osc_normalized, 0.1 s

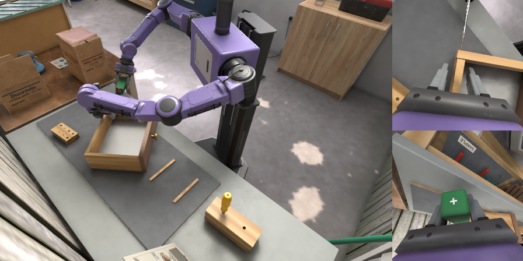R 491 -274 814, 39 46 -80, -90 39 -21, 46. L 590 -36 839, -17 -39 -91, -92 40 0, 45. Base. Camera 503 852 1624, -26 -62 -74, -94 35 4

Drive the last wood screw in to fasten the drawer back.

[0.000, 0.000, 0.000, 0.000, 0.000, 0.000, 0.24, -0.003, -0.003, -0.003, 0.000, 0.000, 0.000, 0.04, 0.000, 0.000, 0.000]
